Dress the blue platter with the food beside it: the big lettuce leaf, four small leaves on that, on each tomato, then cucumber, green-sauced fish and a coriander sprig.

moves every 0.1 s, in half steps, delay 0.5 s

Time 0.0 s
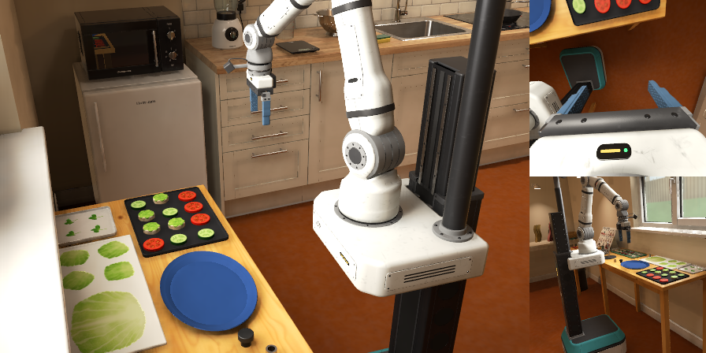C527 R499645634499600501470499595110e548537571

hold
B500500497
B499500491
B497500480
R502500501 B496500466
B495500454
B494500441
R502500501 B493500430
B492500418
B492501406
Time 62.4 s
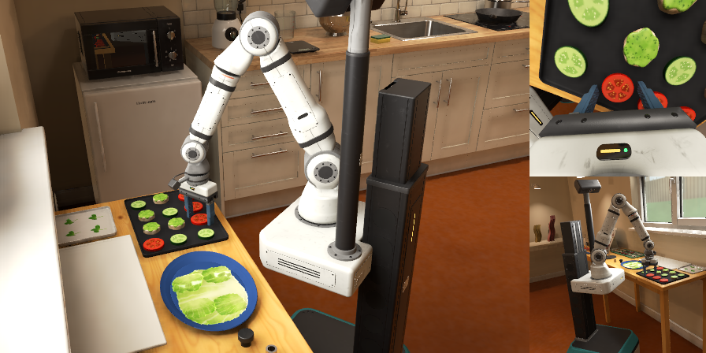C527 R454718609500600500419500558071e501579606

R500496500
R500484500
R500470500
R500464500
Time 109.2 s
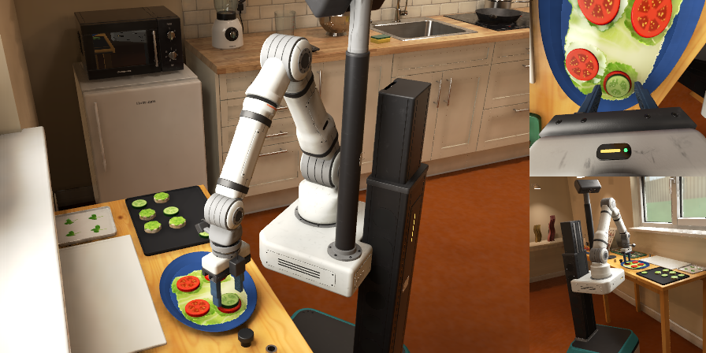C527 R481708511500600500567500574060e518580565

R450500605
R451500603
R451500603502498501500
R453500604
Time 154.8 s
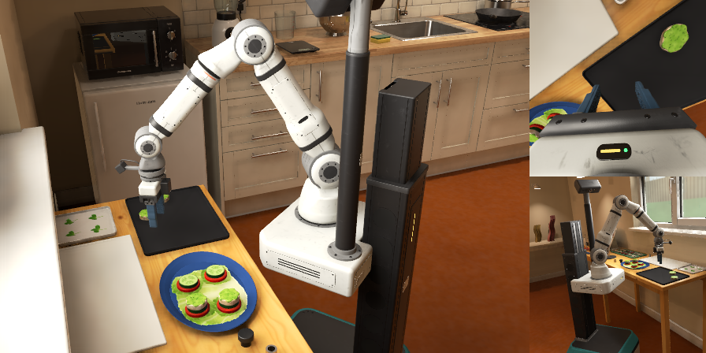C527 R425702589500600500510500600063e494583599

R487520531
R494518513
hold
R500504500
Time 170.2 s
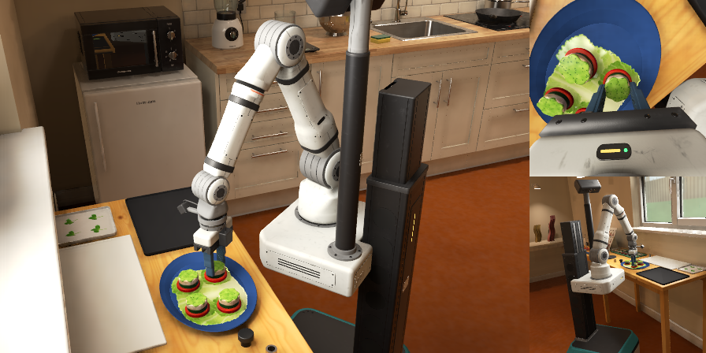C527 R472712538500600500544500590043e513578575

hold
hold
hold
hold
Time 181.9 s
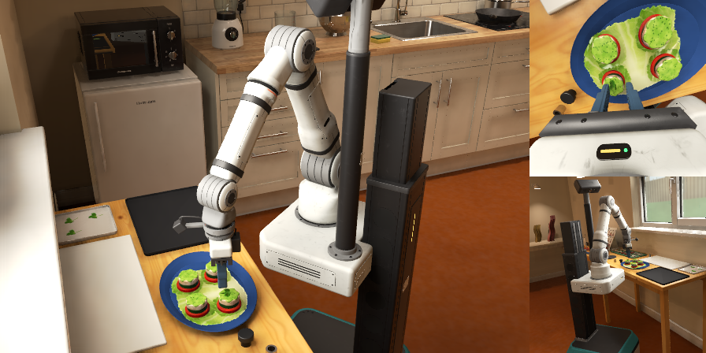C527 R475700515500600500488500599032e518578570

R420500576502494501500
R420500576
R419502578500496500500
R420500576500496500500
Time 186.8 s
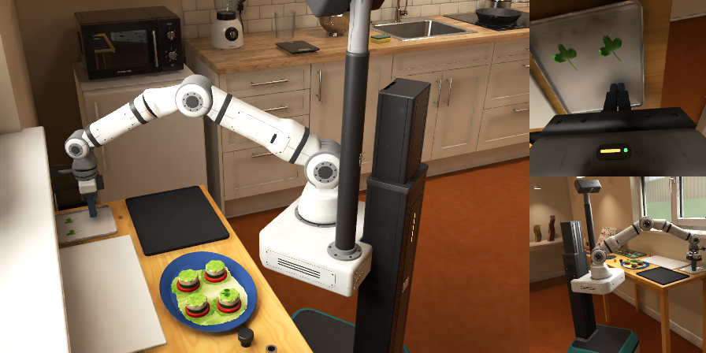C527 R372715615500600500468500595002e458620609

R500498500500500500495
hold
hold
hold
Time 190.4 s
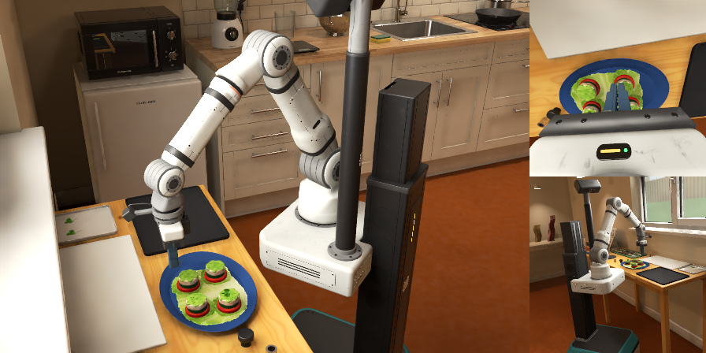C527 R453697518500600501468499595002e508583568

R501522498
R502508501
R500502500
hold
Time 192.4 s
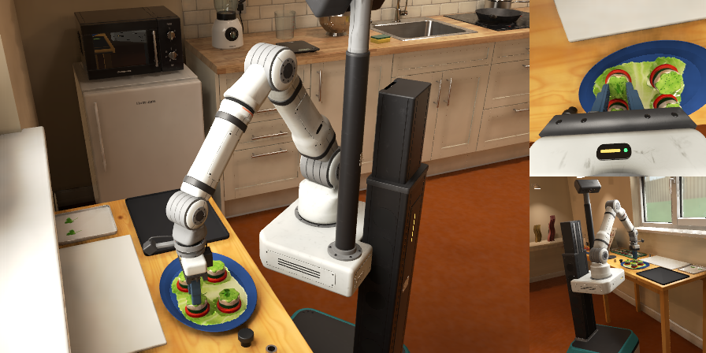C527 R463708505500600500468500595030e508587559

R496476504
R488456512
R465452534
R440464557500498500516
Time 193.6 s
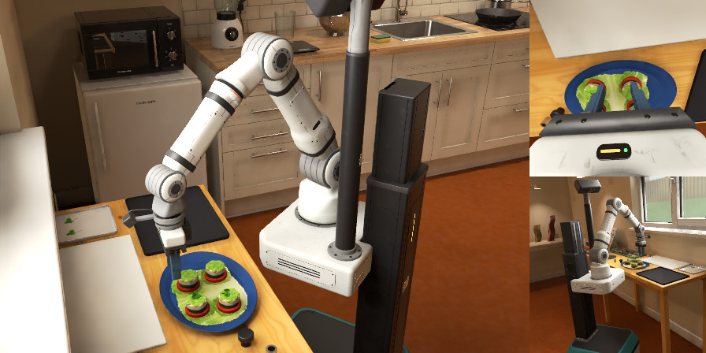C527 R445699522498600498465501594046e504584571

R414502582499490506500
R414500582499490506500
R415500581496492507500
R415500581496492507500
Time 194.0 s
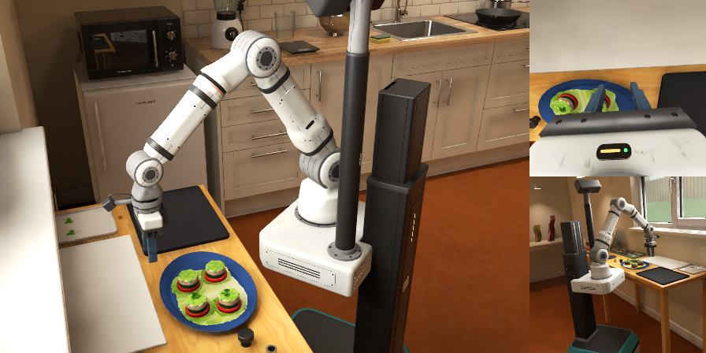C527 R428698539494600495458502591046e496585579

R415500581497492505500
R413500580497492505500
R415500581496492507500
R415500581496490507500
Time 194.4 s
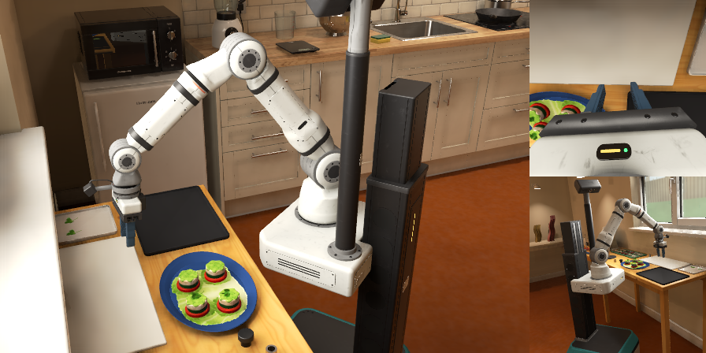C527 R410699556491599493452501588046e488589586

R415500581497490505500
R413500582497492505500
R414500582496492507500
R415500581496492507500
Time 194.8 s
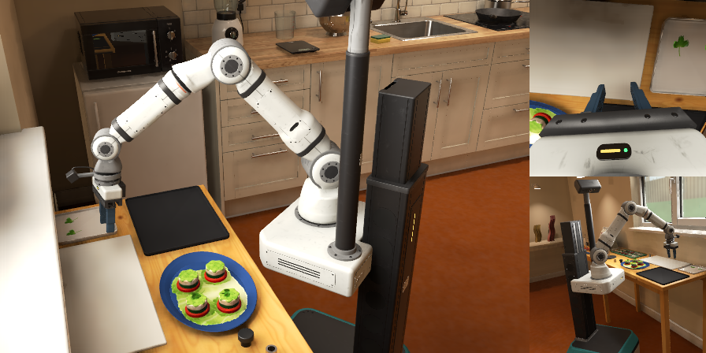C527 R390699575487599489447502584046e478595594

R419508578496492507500
R425520570498492508500
R446536549498492508500
R471546528497492505500
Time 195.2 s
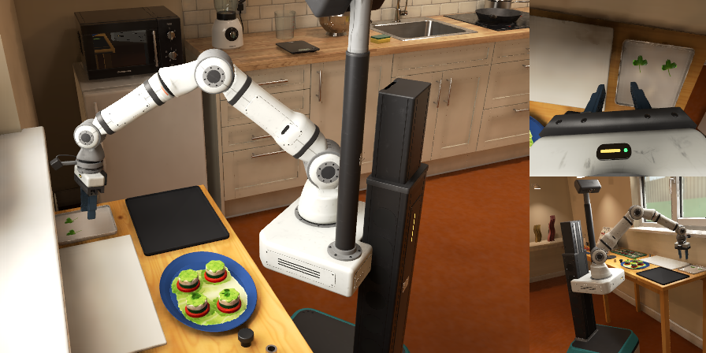C527 R375699590484598487442502581046e468605602

R488540510
R496528503
hold
hold
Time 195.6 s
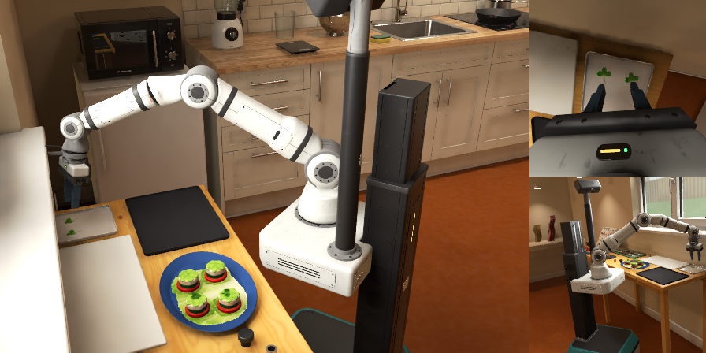C527 R359701605481597483437500577046e459619610

hold
R501500498
hold
hold
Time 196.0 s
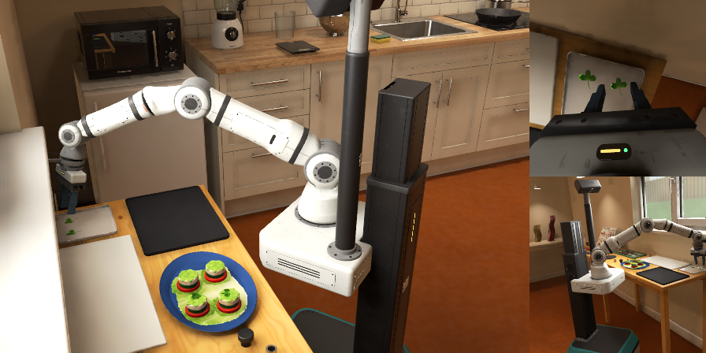C527 R356709608480596482434500575046e456623611

R499512502
R497526501
R497534501
R500532500
R500524500
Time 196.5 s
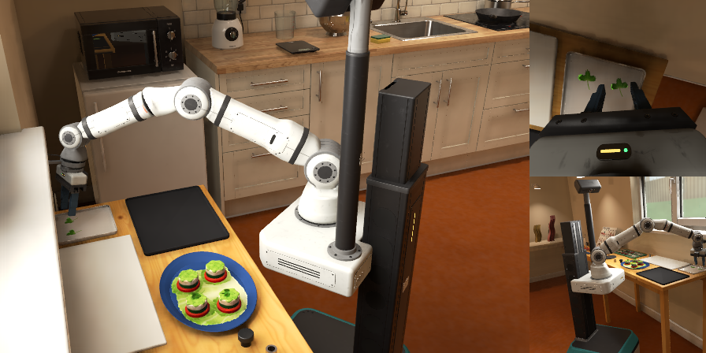C527 R356709608479596482434500576046e457623611

R500516500500500500460
R500508500500500500460
R500504500500500500460
R500500500500500500490
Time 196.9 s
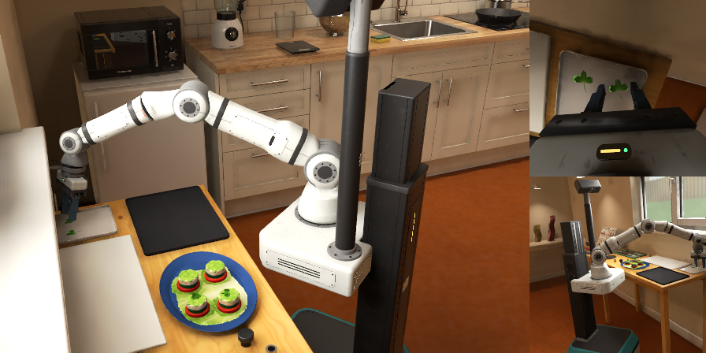C527 R356715608479596482434500575046e455626611

R501500498500500500490
R501500498500500500490
R500500500500500500490
R500500500500500500490
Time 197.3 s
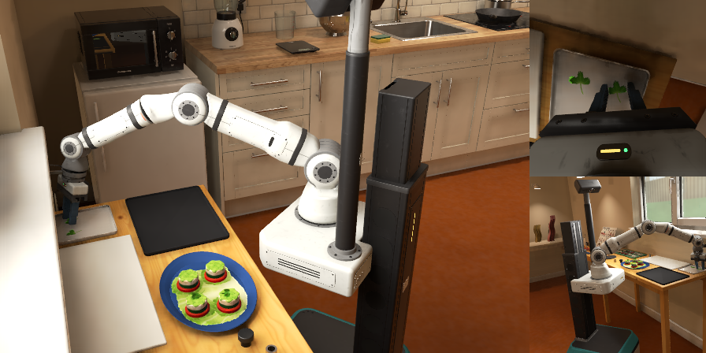C527 R356717608479596482434500576026e455627611

R502498501500500500492
R502490501500500500492
R500478500500500500494
R500466500
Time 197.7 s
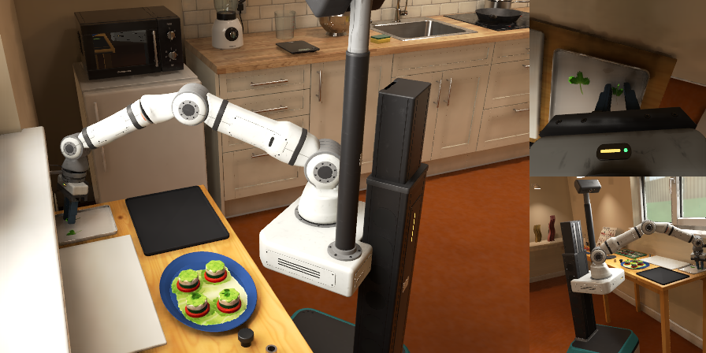C527 R356717608479596482434500576015e455627611

R500462500500500500495
R500468500
R500478500
hold
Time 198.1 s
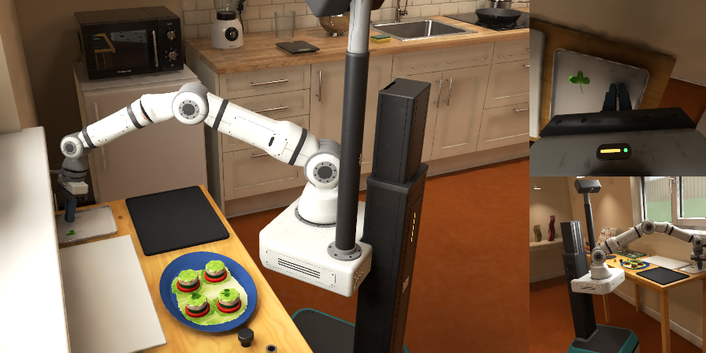C527 R356716608479596482434500576003e455626611

R500496500
hold
hold
hold
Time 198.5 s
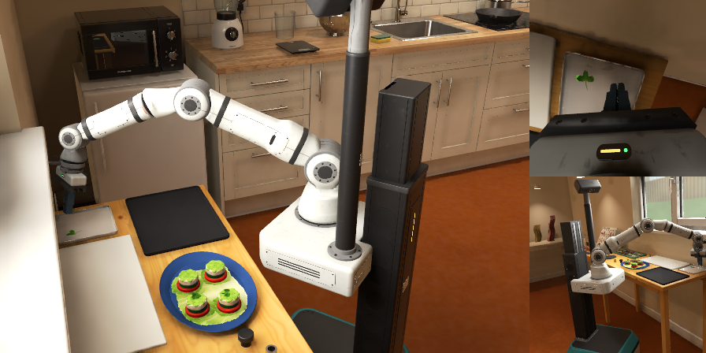C527 R356709608479596482434500576002e456624611

R517482488
R538464478
R562446461
R579448452
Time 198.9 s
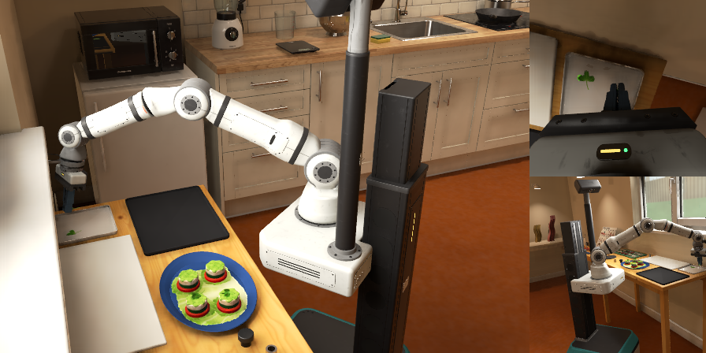C527 R356709608480596482434500575002e456624611

R592462445
R598478442
R599492440
R599496440
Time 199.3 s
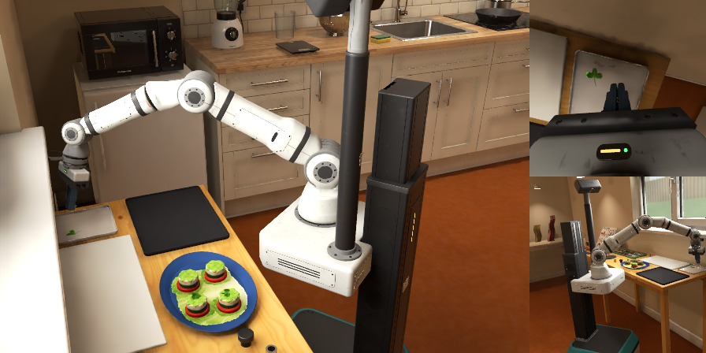C527 R362703604479596482435500576002e462614609

R599498440
R599500440
R599500440
R598500442
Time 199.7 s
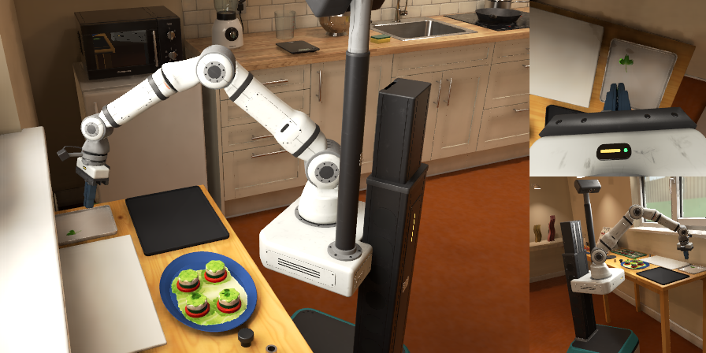C527 R382697592479596482435500576002e476596603

R598500442
R599500440
R599498440500500500500
R599498440
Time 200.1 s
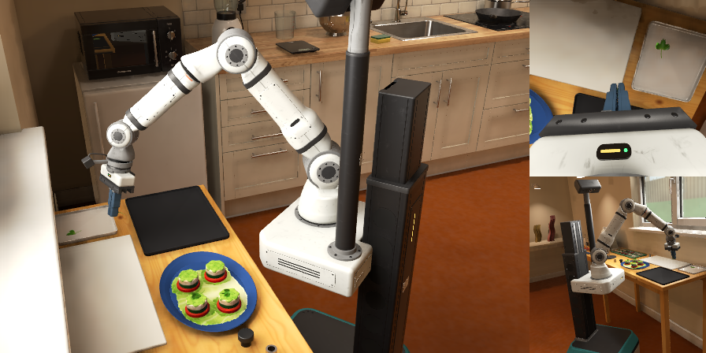C527 R402697579479596482435500576002e490586598

R598500442
R598500442
R598500442
R599500440
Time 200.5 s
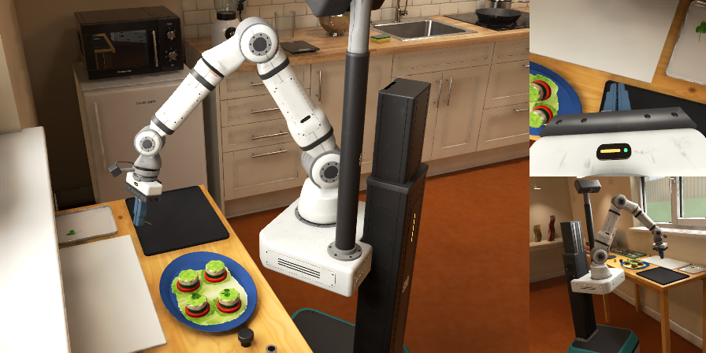C527 R423697567479596482435500576002e503579594

R597500439
R596500441
R591510447
R579522452
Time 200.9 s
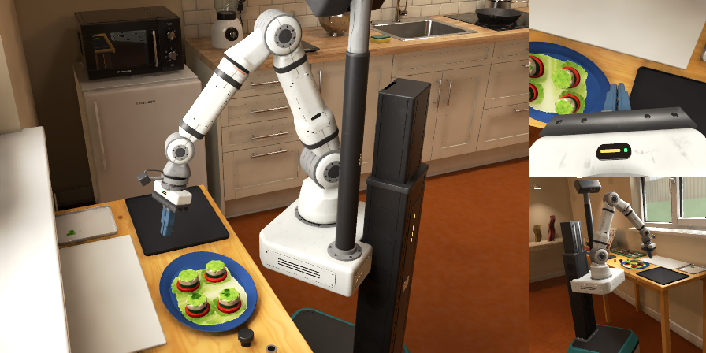C527 R443697555479596482435499576002e515574591

R554538467
R529546481
R510538494
R501524498
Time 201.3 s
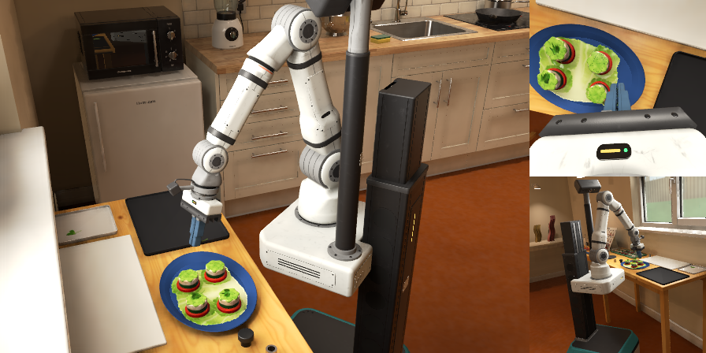C527 R463698542479596482435500576002e525572589

R500510500
hold
hold
hold
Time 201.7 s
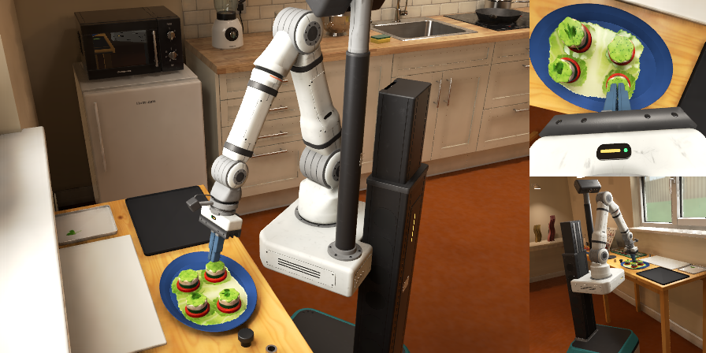C527 R471706538479596482435500576002e523573584

hold
R500500500500500500511
hold
hold
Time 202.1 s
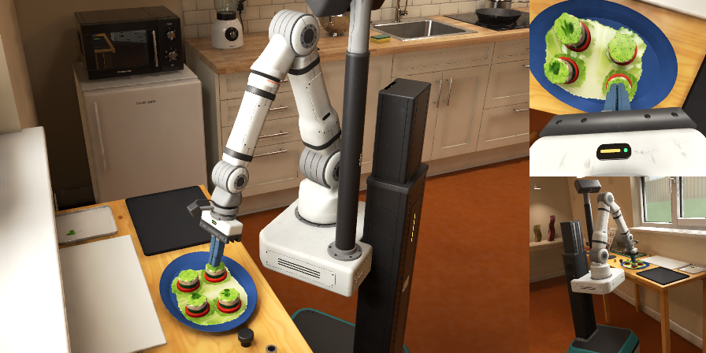C527 R471707537479596482435500576002e522574583

hold
R500500500500500500517
hold
hold
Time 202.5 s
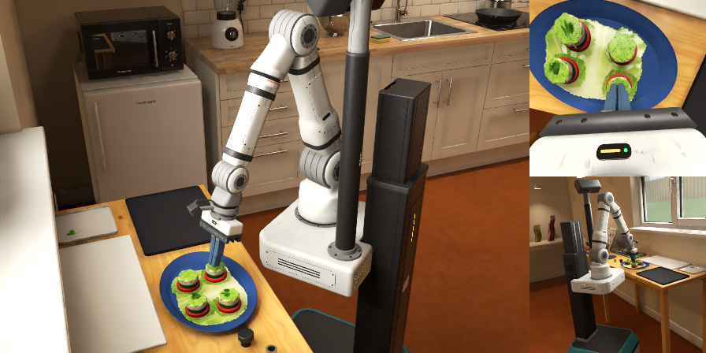C527 R471707537479596482435500576011e522574583

hold
hold
hold
hold
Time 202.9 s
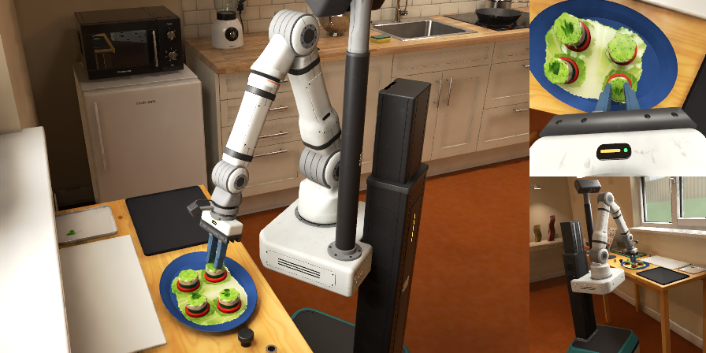C527 R471708537479596482435500576030e522574583

R495478502
R485458508
R455454522
R427466535500502500516
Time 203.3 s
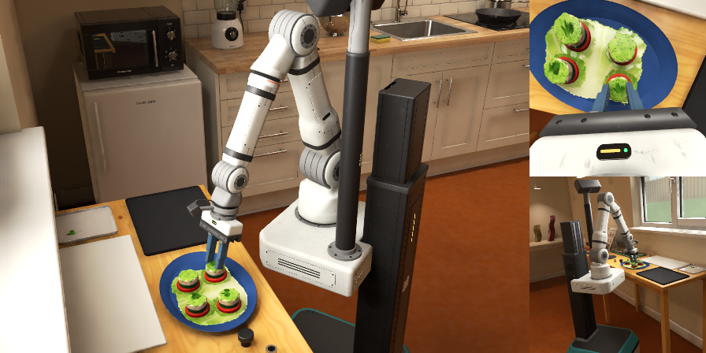C527 R471708537479596482435500576030e522574583

R404482544500506500500
R399494550502508501500
R396500551502508501500
R396500551500508500500
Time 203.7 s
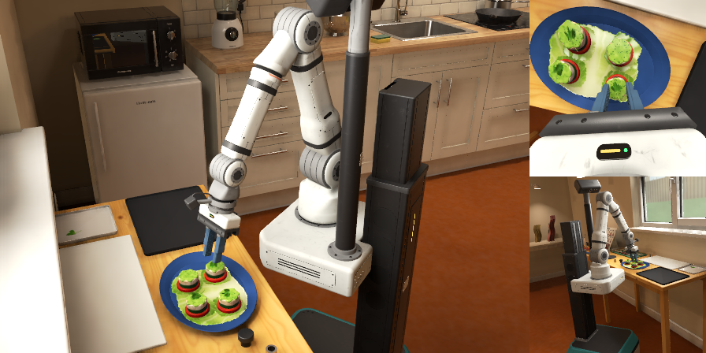C527 R467701540479596482435500576030e525572587

R396500551500508500500
R396500551502508501500
R395500549502508501500
R397500549501508503500
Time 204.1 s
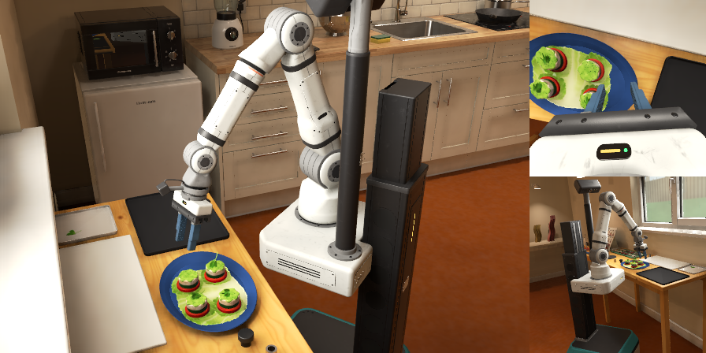C527 R447699549479596483438500579046e516574589

R396500551499508502500
R396500551500508500500
R396500551502508501500
R397500549502508501500
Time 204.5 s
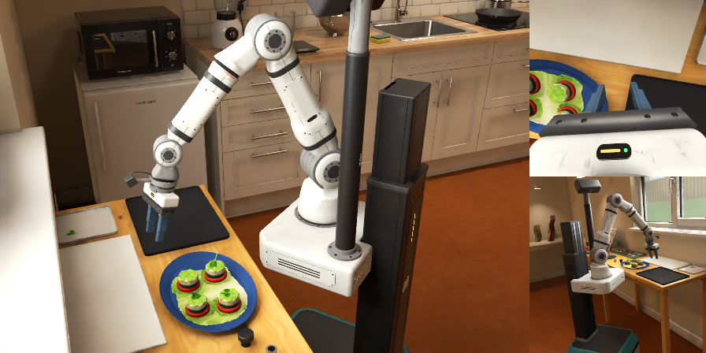C527 R425699560478596484442500582046e503579590

R397500549501508503500
R396500551499508502500
R396500551499508502500
R396502551500508500500
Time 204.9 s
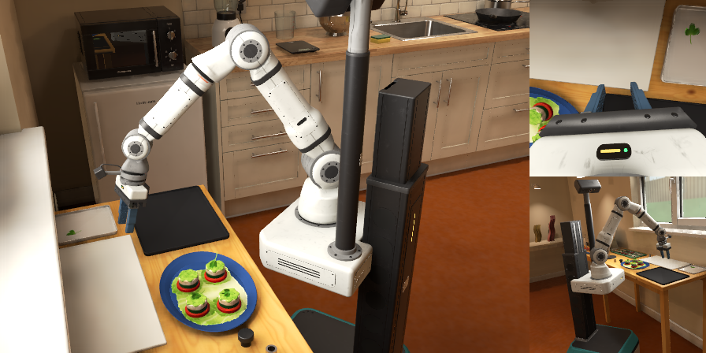C527 R404699571477596485447500585046e490586593

R401510547502508501500
R412520543501508503500
R437534531501508503500
R464544518499508502500
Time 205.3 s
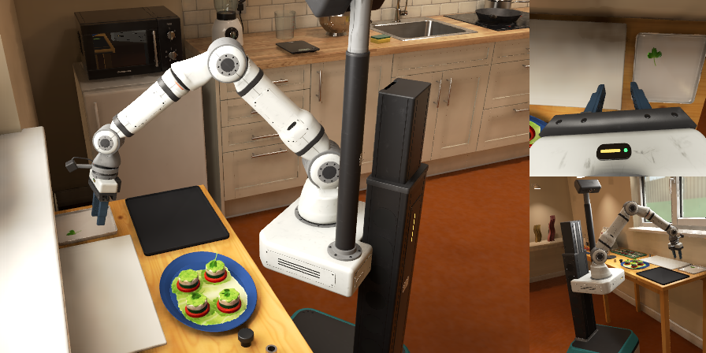C527 R382699581476596486452501588046e477596597

R487540505
R497528501
R500512500
hold
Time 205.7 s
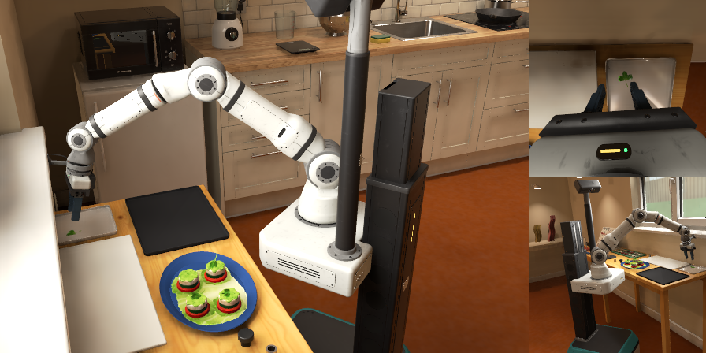C527 R365703590476596488457500590046e465609601

hold
hold
R500512500
R500526500
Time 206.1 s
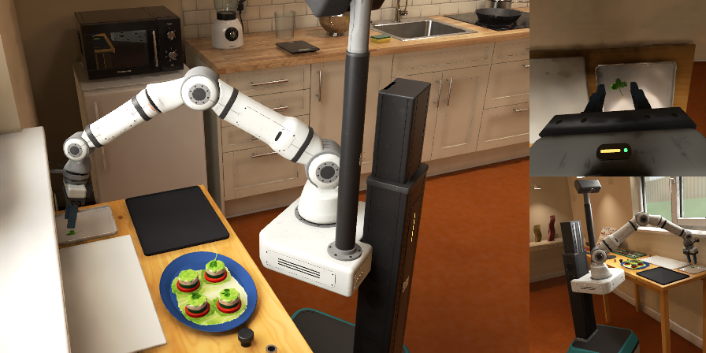C527 R363709591475596488459500591046e462613601

R502536501
R500532500
R500522500
R500514500500500500460
R502508501500500500460
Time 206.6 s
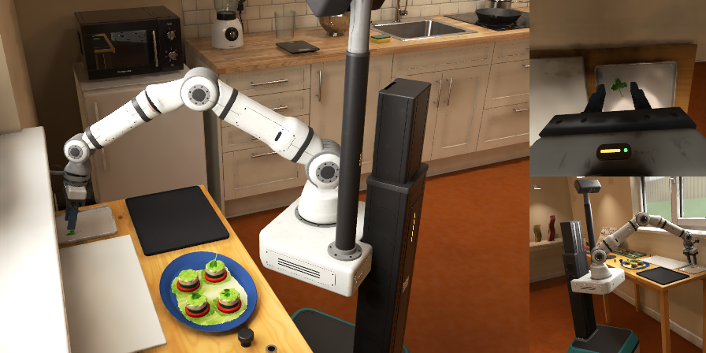C527 R363712591475596488459500591046e461614601

R500504500500500500460
R500502500500500500490
R500500500500500500490
R500500500500500500490
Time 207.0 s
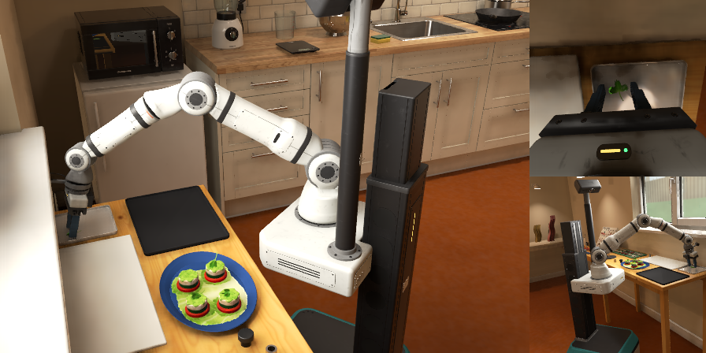C527 R363717591475596488459500591043e460616601

R500500500500500500490
R500500500500500500491
R501498498500500500494
R500490500500500500493
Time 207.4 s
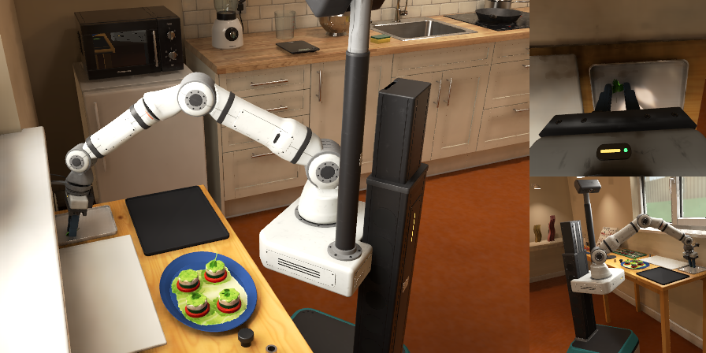C527 R363717591475596488459500591024e460617601

R500478500500500500493
R500466500
R500462500
R500468500500500500495
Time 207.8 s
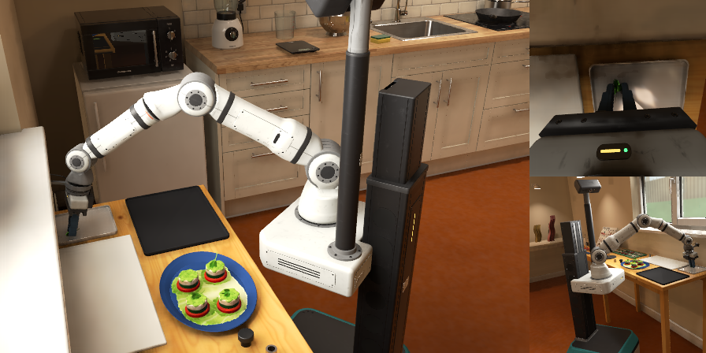C527 R363717591475596488459500591013e460617601

R500478500
hold
R500496500
hold
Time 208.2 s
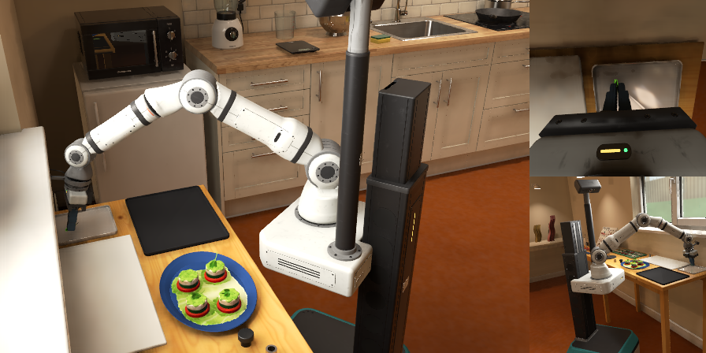C527 R363712591475596488459500591003e462614601

hold
hold
R516482490
R536464478
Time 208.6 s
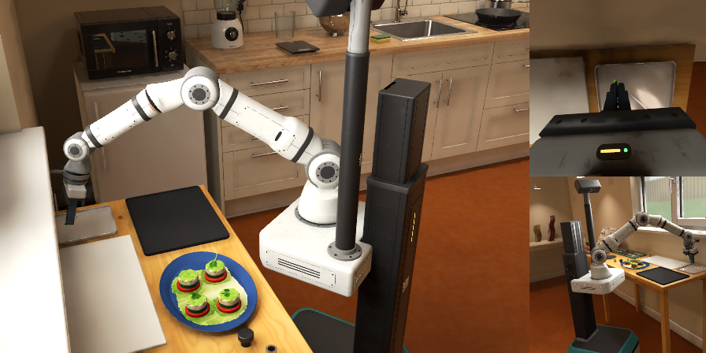C527 R363709591475596488459500591002e462613601

R561448459
R578450447
R588462441
R594476437
R595492435501500498500
